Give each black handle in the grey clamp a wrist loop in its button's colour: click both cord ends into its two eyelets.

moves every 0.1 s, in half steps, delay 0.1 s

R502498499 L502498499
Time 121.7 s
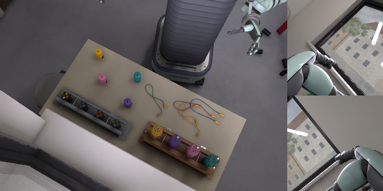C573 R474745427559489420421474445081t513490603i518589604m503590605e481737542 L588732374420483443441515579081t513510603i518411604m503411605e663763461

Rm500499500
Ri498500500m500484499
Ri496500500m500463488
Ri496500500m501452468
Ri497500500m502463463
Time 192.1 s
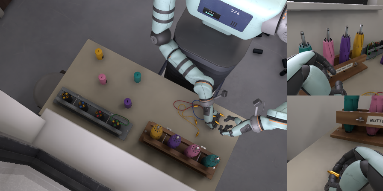C573 R589827320565572474459505409001t515529591i516548592m505537563e523790410 L581781311444570544562500579008t515475590i515446591m505464562e678772351

Rt500502498i500498498m500500499
Rt500504497i500496497m500500497
Rt501505498i501495498
Rt501505498i501495498m500500497
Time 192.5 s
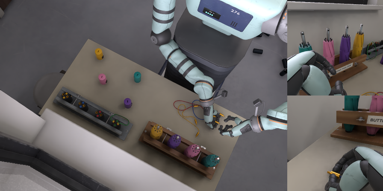C573 R589827320565572475459505409000t515530589i516547591m505537561e523790410 L581781311444570544562500579008t515475590i515446591m505464562e678772351

Rm500500497
Ri501495498
Rt501505498m500500497
hold
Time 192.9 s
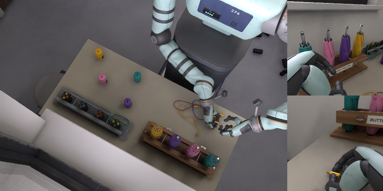C573 R589827320565572475459505409000t515530589i516547591m505537558e523790410 L581781311444570544562500579008t515475590i515446591m505464562e678772351

R497492499
R494486494500498500500t500505499m500500498
R489488483500486500500t500503500i499497499m500500498
R481494474500476500500t500502500i499498499
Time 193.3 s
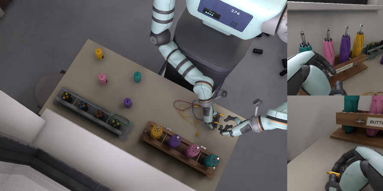C573 R589826319565572476461505408000t515530590i516547592m505537555e522790409 L581781311444570544562500579008t515475590i515446591m505464562e678772351

R482500478500482500500t501502499i500497498m500501500
R488504490i501498499m500500501
Rt500501500i500499500
R501498502t499500500i500501500m500499500
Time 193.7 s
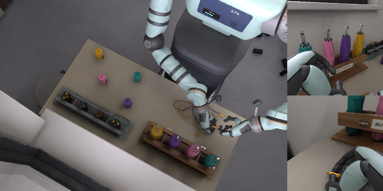C573 R586826315567572483470505405000t515530590i516547592m505537555e515785402 L581781311444570544562500579008t515475590i515446591m505464562e678772351

Rt499498500i499502500
Rt500497500i500502500m500500499
Rt500497500i499503500
Rt500495501i499506500m500500501
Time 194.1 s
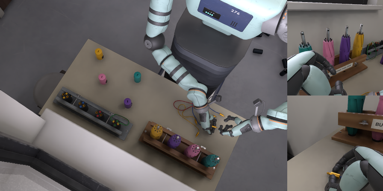C573 R586826315567572483470505405002t514528590i515549592m505537554e516785401 L581781311444570544562500579008t515475590i515446591m505464562e678772351

Rt500496500m500500504
Rt500499500i499505500m500500505
Rm500500505
R499494503m500500504
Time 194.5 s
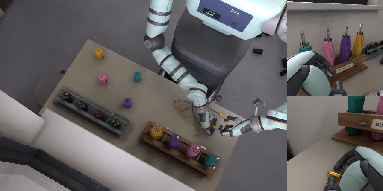C573 R586826315567572483470505405008t514525590i515554592m505537558e516785401 L581781311444570544562500579008t515475590i515446591m505464562e678772351

R496482505m500500503
R491472509499500498500
R481474533495504498500i500499500e478514532
R475480559493508499500m500500501e475526563
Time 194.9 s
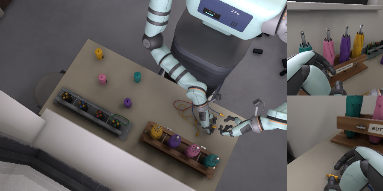C573 R584823317568571482470505405008t514525590i514555592m505536562e514785402 L581781311444570544562500579008t515475590i515446591m505464562e678772351

R472484571492510498500e479530579
R473486569492510498500
R482492543i500499500
hold
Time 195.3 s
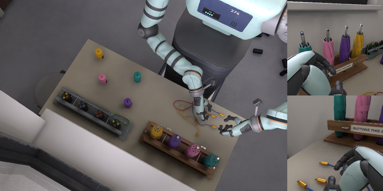C573 R578820330567570473463500407007t514525590i514555592m505536562e509791418 L581781311444570544562500579008t515475590i515446591m505464562e678772351

hold
R501498502
R504498503
R514502497
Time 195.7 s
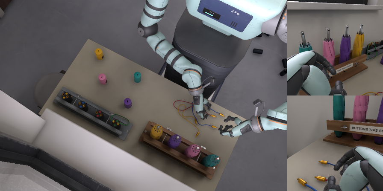C573 R578820330567570474463500407007t514525590i515554592m505536562e509792420 L581781311444570544562500579008t515475590i515446591m505464562e678772351

R525506491
R527512490
R520520491
R512520496
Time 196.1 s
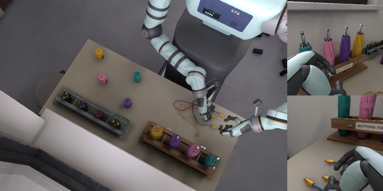C573 R583823328567569474463500407007t514525590i515554592m505536562e513792418 L581781311444570544562500579008t515475590i515446591m505464562e678772351

R504516500
R501512502
R501508502
R501504502
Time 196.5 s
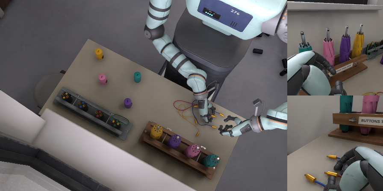C573 R585827328567569474463500407007t514525590i515554592m505536562e516793418 L581781311444570544562500579008t515475590i515446591m505464562e678772351

R499502503
Rt500499500
Rt500504500i500495500
hold
hold
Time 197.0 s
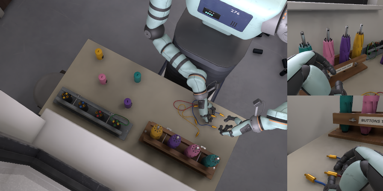C573 R585827328567569473463500407005t515526590i515552592m505536562e516793418 L581781311444570544562500579008t515475590i515446591m505464562e678772351

Ri501495500
hold
Rt499502500i500495500
Rt500499500i500499500
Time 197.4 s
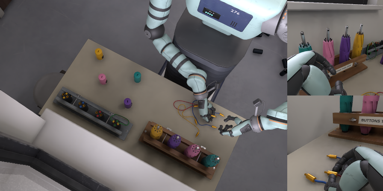C573 R585827328567569473463500407001t515529590i516548592m505536562e516793418 L581781311444570544562500579008t515475590i515446591m505464562e678772351

Rt499502499i500497499m500500499
Rt500505497i501495497m500500497
Rt500506497i501494497
Rm500500497
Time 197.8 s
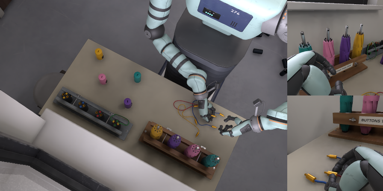C573 R585827328567569474463500407000t515529590i516546591m505536560e516793418 L581781311444570544562500579008t515475590i515446591m505464562e678772351

Rm500500497
hold
Rm500500497
hold
R499496503
R499488503m500500498
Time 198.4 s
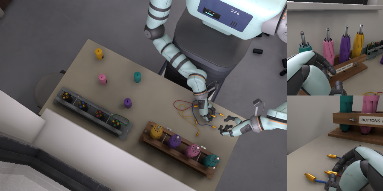C573 R585827328567569474463500407000t515529590i516546591m505536556e516793418 L581781311444570544562500579008t515475590i515446591m505464562e678772351

R495470503499500503500t500505498i501495498e487494493
R486450503499498503500t500503499i501497499m500501498
R474434507498496508500t500502499m500501500
R462422509492492515500i500498499
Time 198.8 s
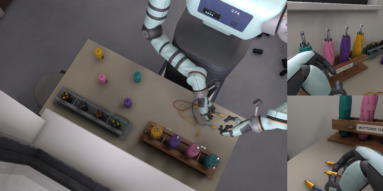C573 R583819328566571474464499407000t515529590i516546591m505537554e513792417 L581781311444570544562500579008t515475590i515446591m505464562e678772351

R452416512491490521500t500503499i500497499m500500501e444482484
R446416513492490523500t500504498i500496498
R444418514492488523500t500505498
R440418516490488524500i501495498m500500499
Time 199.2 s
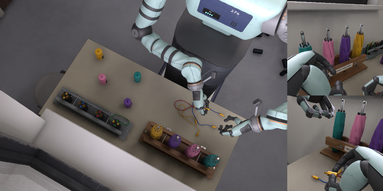C573 R571802330556579474472488405000t515529590i516546591m505537554e502788415 L581781311444570544562500579008t515475590i515446591m505464562e678773351

R437420518491488525500t500506497i501495497e432458484
R434424517491488525500
R432430518491486525500t501507497i501494497m500501499
R428434518491486525500 L499498503
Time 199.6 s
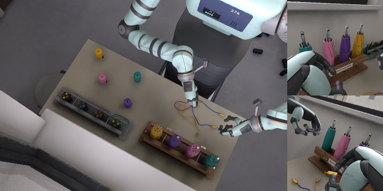C573 R557785334542586472485476404000t515529590i516546591m505537554e488780412 L581781311444570544562500579008t515475590i515446591m505464562e678772351

R427440516490488528500
R424446515490488528500
R422454515490488528500e427428521
R419462514491488530500e433426531
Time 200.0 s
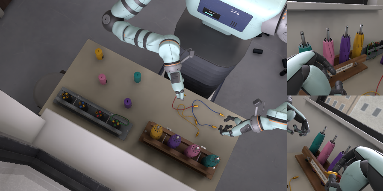C573 R540773337526591469500467405000t515530590i516546592m505538553e473767413 L581781311444570544562500579008t515475590i515446591m505464562e678772351

R417470510493490529500t500505498i501495497e443430542
R416478508493490529500t500503498i501496498
R414488505494490531500t500503499i501497499m500499501
R414498500494492531500i501496498m500499502
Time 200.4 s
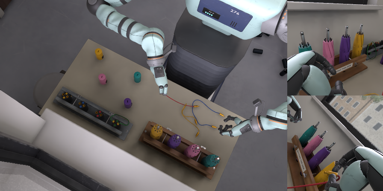C573 R520768338508593464516463408000t515529590i516546592m505538553e459751422 L581781311444570544562500579008t515475590i515446591m505464562e678772351

R413506494495494530500
R414516491495494530500t500504498
R413524490497496529500t500505498
R413530485499496528500t500506497i500495497m500500499
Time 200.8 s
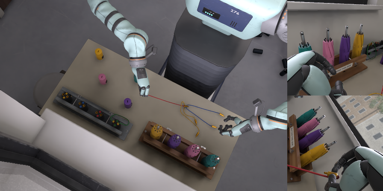C573 R500771337489591461529465411000t515529591i516546592m505537555e454741433 L581781311444570544562500579008t515475590i515446591m505464562e678772351

R415534482499496528500i501495497 L482506509
R418540478500498530500t501507497i501494497m500501498 L447524524498504501500
R420546477502500529500 L424536531498506501500
R422550473503500528500 L419540536500506500500e433544502
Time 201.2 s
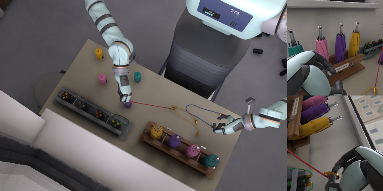C573 R481780332470587460538473412000t515529591i516546592m505538553e453739436 L573785314445571545563500577008t515475590i515446591m505464562e674775350

R427550473505500527500 L421540540500506500500e431544507
R433552472505500527500 L421538540500506500500e432538509
R446552475508502528500 L427534537500506500500e436530511
R461548478508502528500 L435530535
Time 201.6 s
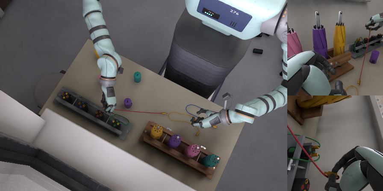C573 R464792325453581464543485411000t515529591i516546592m505538553e454742432 L555795322447570548567500574008t515475590i515446591m505464562e659784351

R477534487507502521500 L452520525500502500500
R494514497 L479506511
Rt500506497i501495497
Rt500504498i501497498
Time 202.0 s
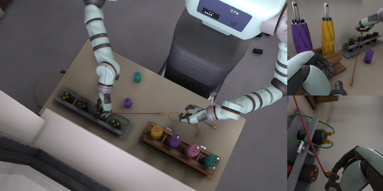C573 R458798323443576467543494410000t515529591i516546592m505538553e456746427 L546799327448571549568500573008t515475590i515446591m505464562e650788353

Rt500503498m500499501
Rm500499502 L503498501
Rm500499503
R504496498 L504498500
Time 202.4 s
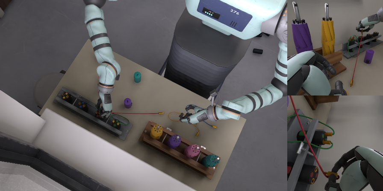C573 R459798323443576467543493410000t515529590i516546592m505537554e456746427 L546799327448571548568500573008t515475590i515446591m505464562e650788353

L506498499
hold
hold
L501498502
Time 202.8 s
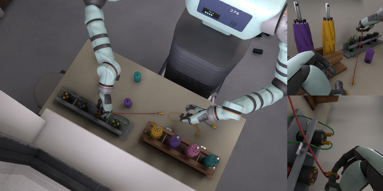C573 R459798323444576467543493410000t515529590i516546592m505537556e456746426 L547799326448570548568500573008t515475590i515446591m505464562e650788353

hold
R503498501
R504510503499500503500
R505520502498500505500
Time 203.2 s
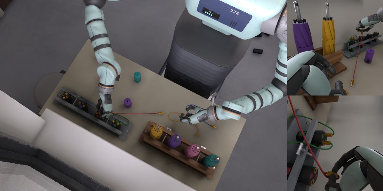C573 R459799323443576467543493410000t515529590i516546592m505537556e456746426 L547799326448571548568500573008t515475590i515446591m505464562e650788353

R504516500
R503512501499502503500
R501506502498514501500
R502502499500526500500
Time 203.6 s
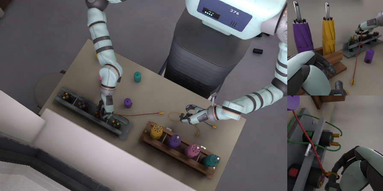C573 R459803323441574468541494409000t515529590i516546592m505537556e458750426 L547799326448571548568500573008t515475590i515446591m505464562e650788353

R502502499500530500500
R503500501500530500500
R503500501501518502500t500505498i500496498m500500499
Rt501505498
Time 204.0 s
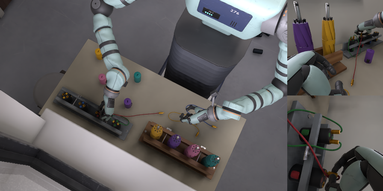C573 R459803323436574481521494402000t514529590i516546592m505537556e462757424 L547799326448570548568500573008t515475590i515446591m505464562e650788353

R501498502t501506498i501495497m500501498
Rt501505498
Rt501506498
R501500502t501510496i501491495
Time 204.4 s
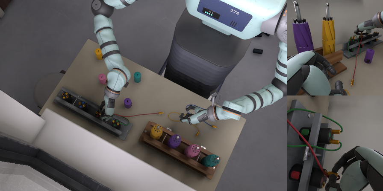C573 R459803323435574482521494402000t514529590i516546592m505538554e463758423 L547799326448571548568500573008t515475590i515446591m505464562e650788353

R501502502500498500500t502514492i502487491
R500504504500488500500t503517490i503485489e489486506
R500506504500474500500t503519488i504483487m500500499
R500508504500468500500t503520487i504481486
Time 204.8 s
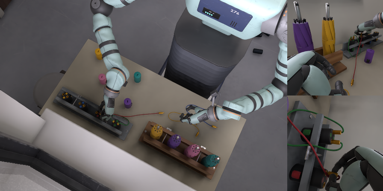C573 R459804323436574477527494404000t514530590i516546592m505538554e462757424 L547799326448570548568500573008t515475590i515446591m505464562e650788353

R498510505499470498500
R497512504499482498500
R497512504
R497510504
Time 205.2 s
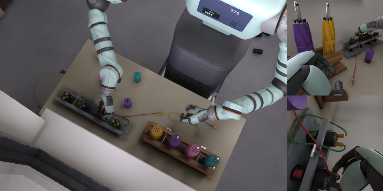C573 R459805323441574466543493410000t514530590i516546592m505538553e459752426 L547799326448570548568500573008t515475590i515446591m505464562e650788353

R497512504
R497514504
hold
hold
R499506503504498498500
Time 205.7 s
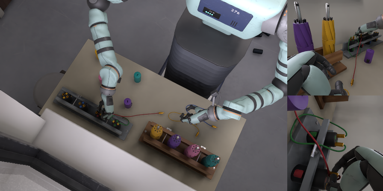C573 R459805323441574466543493410000t513530590i515547592m505538553e459752426 L547799327448570548568500573008t515475590i515446591m505464562e650788353

R501500502504498495500
R501498502503500496500t503514492i503486490m500499502
Rt502504497i501498496m500500505
Rt501495500i499506499m500499509
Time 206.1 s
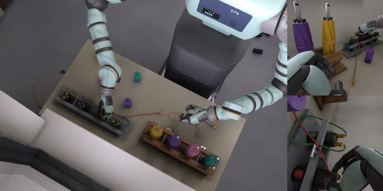C573 R459805323443576467543494410000t514530590i516547592m505537554e458750426 L547799326448570548568500573008t515475590i515446591m505464562e650788353

Rt501494501i499508500
Rt501493501i499508500
Rt500497500i499504500
Rt500499500i500501500
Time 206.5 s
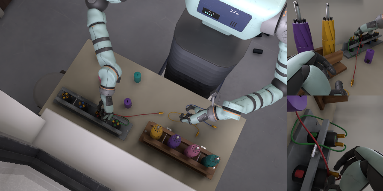C573 R459806323443576467543494410008t515525591i515554591m505537562e458750426 L547799326448571548568500573008t515475590i515446591m505464562e650788353

Ri500499500
hold
Ri500499500
hold
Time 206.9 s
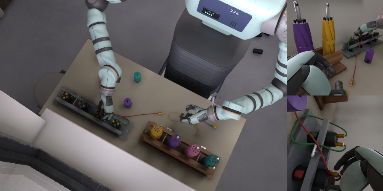C573 R459806323443576467543494410008t515525591i515554591m505537562e458750426 L547799326448571548568500573008t515475590i515446591m505464562e650788353

hold
R501482502
R503466501499500498500
R511462503502504492500
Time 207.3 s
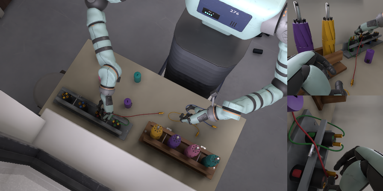C573 R459803323443576467543493410008t515525591i515554591m505537562e458749426 L547799326448570548568500573008t515475590i515446591m505464562e650788353

R522466502506508486500
R526476502508510477500
R529486503510512472500
R531492504511514469500
